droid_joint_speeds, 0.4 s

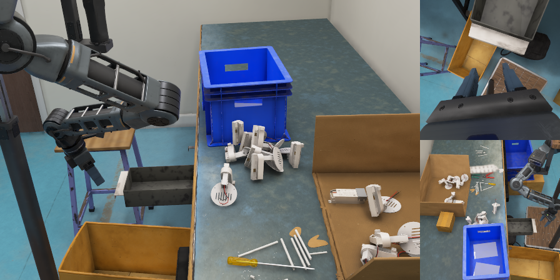R joints -35 58 -129 119 -152 92 135, 285 340 78, 28 20 -94, 60 -80 1, 54. Torso joints 420. Camera 867 -854 881, -15 87 -48, 99 14 -5

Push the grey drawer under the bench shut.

[-0.01, -0.07, -0.08, -0.19, -0.08, -0.14, -0.02, 0.42, -0.001]
